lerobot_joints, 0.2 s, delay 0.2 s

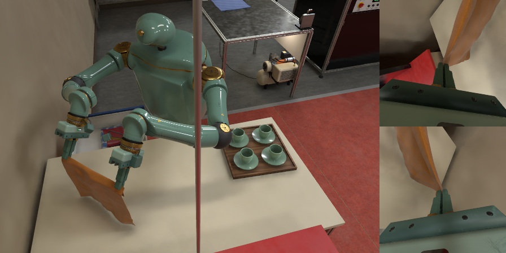R joints 97 10 -65 81 82 -116 7, 672 -37 1053, 65 -1 -76, 76 0 65, 2. L joints 96 37 -63 94 88 -107 -6, 673 212 1055, 65 2 -76, -76 -2 -65, 2. Torso joints 239. Base. Camera 968 669 1774, -61 -38 -69, -51 86 -2
{"right_j1.pos": 97.3, "right_j2.pos": 10.3, "right_j3.pos": -64.7, "right_j4.pos": 81.1, "right_j5.pos": 81.7, "right_j6.pos": -115.8, "right_j7.pos": 7.3, "right_grip.pos": 2, "left_j1.pos": 95.9, "left_j2.pos": 36.9, "left_j3.pos": -62.7, "left_j4.pos": 93.8, "left_j5.pos": 87.7, "left_j6.pos": -107.5, "left_j7.pos": -6.0, "left_grip.pos": 2, "t1.pos": 238.6, "forward.pos": 0.0, "left.pos": 0.0, "turn_left.pos": 0.0}

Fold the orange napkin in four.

{"right_j1.pos": 98.7, "right_j2.pos": 9.7, "right_j3.pos": -63.8, "right_j4.pos": 77.0, "right_j5.pos": 77.0, "right_j6.pos": -111.6, "right_j7.pos": 3.0, "right_grip.pos": 5, "left_j1.pos": 96.9, "left_j2.pos": 33.5, "left_j3.pos": -61.4, "left_j4.pos": 88.0, "left_j5.pos": 82.4, "left_j6.pos": -103.2, "left_j7.pos": -11.6, "left_grip.pos": 0, "t1.pos": 238.7, "forward.pos": 0.0, "left.pos": 0.0, "turn_left.pos": 0.0}
